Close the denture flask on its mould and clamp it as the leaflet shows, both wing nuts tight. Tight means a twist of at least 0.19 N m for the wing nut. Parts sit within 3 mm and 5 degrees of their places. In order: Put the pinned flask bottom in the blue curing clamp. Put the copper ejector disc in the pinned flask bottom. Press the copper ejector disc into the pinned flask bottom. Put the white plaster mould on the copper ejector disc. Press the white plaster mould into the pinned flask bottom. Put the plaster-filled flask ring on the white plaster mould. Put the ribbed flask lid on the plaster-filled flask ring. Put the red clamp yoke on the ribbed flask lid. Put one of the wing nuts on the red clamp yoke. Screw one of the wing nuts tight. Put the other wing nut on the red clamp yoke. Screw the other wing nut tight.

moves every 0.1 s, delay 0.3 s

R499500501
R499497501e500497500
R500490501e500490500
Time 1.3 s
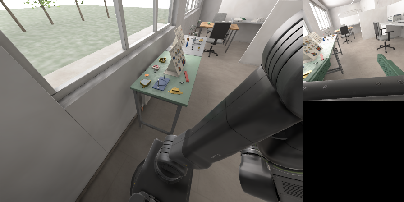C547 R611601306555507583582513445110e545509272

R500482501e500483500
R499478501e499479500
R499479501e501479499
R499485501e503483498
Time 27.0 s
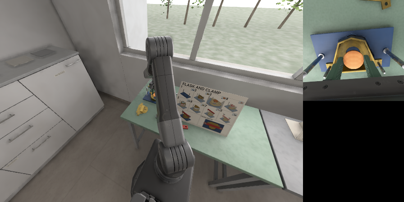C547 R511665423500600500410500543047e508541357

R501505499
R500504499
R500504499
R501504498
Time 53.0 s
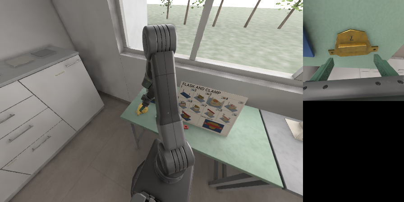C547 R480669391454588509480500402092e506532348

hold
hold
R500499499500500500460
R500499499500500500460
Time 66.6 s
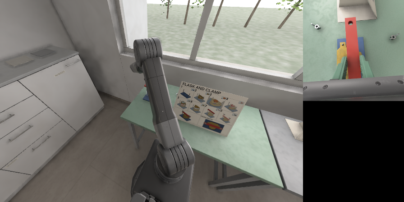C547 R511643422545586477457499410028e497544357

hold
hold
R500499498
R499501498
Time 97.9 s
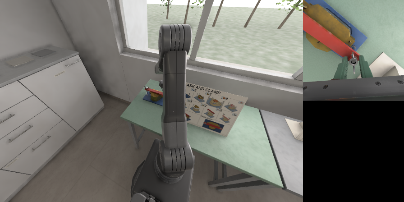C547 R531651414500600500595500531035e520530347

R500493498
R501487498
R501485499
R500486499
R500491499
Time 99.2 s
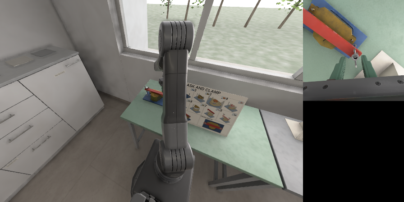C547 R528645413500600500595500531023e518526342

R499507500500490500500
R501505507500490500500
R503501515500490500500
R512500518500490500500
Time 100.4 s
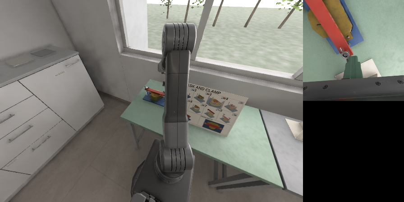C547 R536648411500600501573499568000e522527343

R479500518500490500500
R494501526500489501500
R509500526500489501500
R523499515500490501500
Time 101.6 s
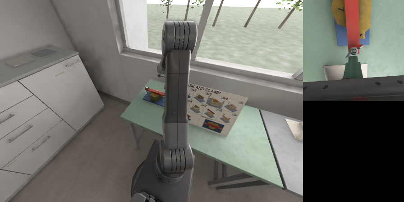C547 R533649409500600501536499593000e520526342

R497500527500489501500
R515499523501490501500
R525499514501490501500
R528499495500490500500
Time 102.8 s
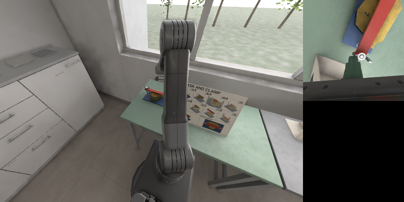C547 R529649409500600500491500600000e518526342

R516499524501490501500
R526500507501490500500
R528499491502490500500
R518500477501490500500
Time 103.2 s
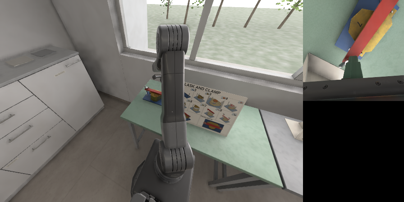C547 R530649418500600498476502597000e519531348

R504499470500490500500
R493499473
R487498483500498500500
R489499491
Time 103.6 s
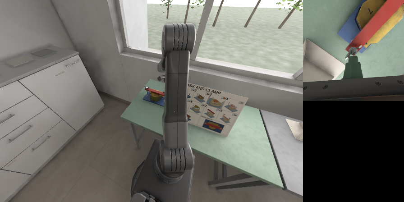C547 R536649411500600500462500593000e522528344

hold
hold
hold
hold
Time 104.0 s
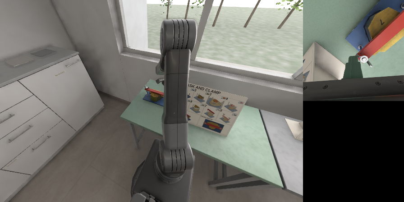C547 R532649407500600500461500592000e520526341

R499495504500495500540
R498492509500490500500
R497496514501485500500
R497505516501483500500
R498513510500488500500
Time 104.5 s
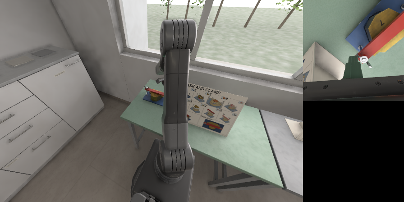C547 R532648409500600499456501590000e520526342

R500516503500495500460
R500510499
hold
hold
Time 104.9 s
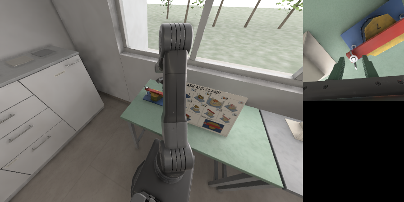C547 R531651414500600500440501580040e520530347

hold
R501499499
hold
hold
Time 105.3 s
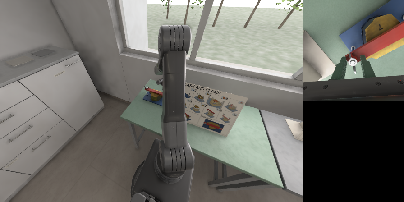C547 R531653414500600500440500580019e519530348

R500499500501519500500
R500499500501538500500
R500499500501546501500
R500499500501546501500
R500499500500546500500
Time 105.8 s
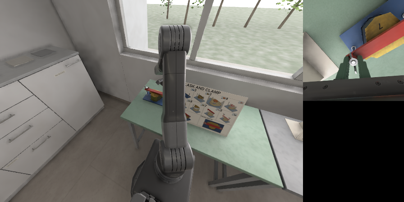C547 R531653414501600500455500589018e519530348

R500499500500546500500
R500499500501546500500
R500499499501545500500
R501499499500540500500
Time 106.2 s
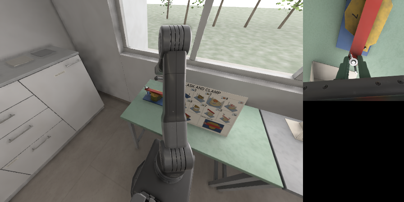C547 R531653414500600499522500598018e520530348

R501499499500533500500
R500499499500526500500
R500499499501520500500
R500499499500516500500
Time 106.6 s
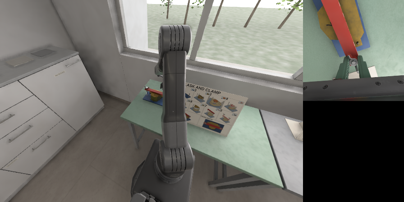C547 R531653414500600500574500568019e520530348

R500499499500512500500
hold
hold
hold
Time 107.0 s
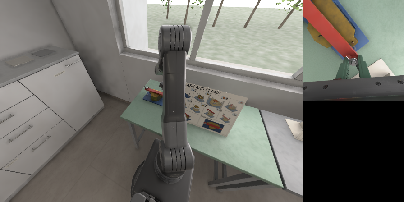C547 R531653414500600500589500546019e519530348

R500499499500504500521
hold
hold
hold
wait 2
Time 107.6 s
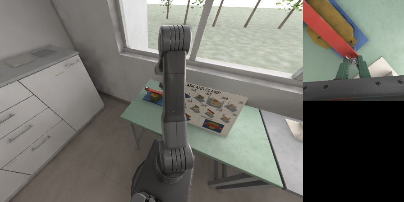C547 R531653414500600500590500544023e519530347

hold
hold
R501490499
R501478498501500500510
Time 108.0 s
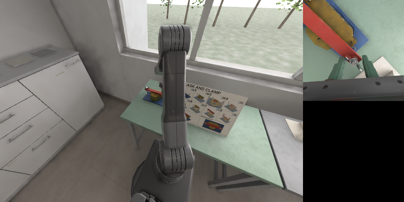C547 R531653414500600500591500542040e519530347

R500466493506500501500
R499460487512500501520
R499458479518500501500
R498460472522500502500
R499463470522500502500
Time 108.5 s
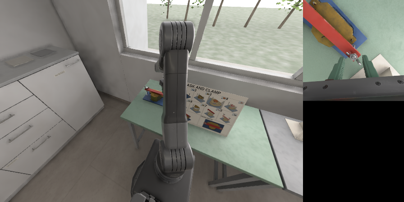C547 R531642412500600506591498542040e520522335

R499467472519500502500
R499475480512500501500
R499482488506500500500
R500490496
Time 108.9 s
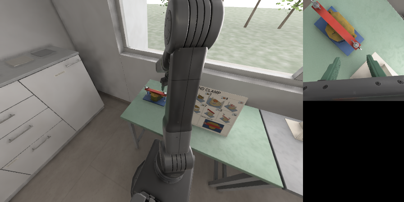C547 R530626402498593536591487539060e522510308

hold
R500500500
hold
hold
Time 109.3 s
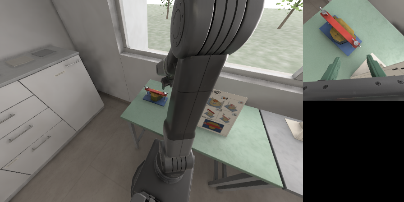C547 R530619397497590544591484538060e522509300

hold
hold
hold
hold
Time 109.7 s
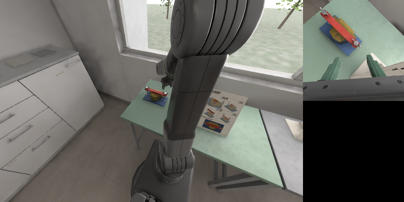C547 R530619397497590544591484538060e522509300

hold
hold
hold
hold
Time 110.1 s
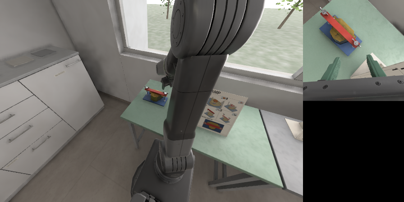C547 R530619397497590543591484538060e522509300

done
